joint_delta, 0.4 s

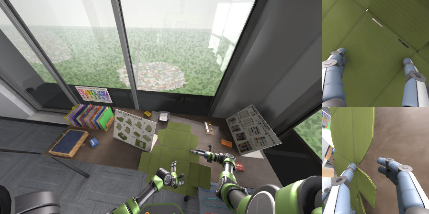R joints 41 17 43 73 -111 20, 509 -311 75, 56 62 -56, 28 -77 -58, 52, tips 0 -56 152, 12 13 147, -12 13 147. L joints -48 -6 84 31 -58 39, 369 -144 32, 57 -42 -70, -81 -38 -44, 126, tips 0 76 145, 12 -74 147, -12 -74 146. Torso joints 762. Base. Camera 115 -3 973, 73 -1 -69, -2 -100 0

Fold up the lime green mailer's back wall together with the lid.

R416500505499538527499t500500500i500500500m500500500 L509512490507475502492t500495501m500500500 B500500500
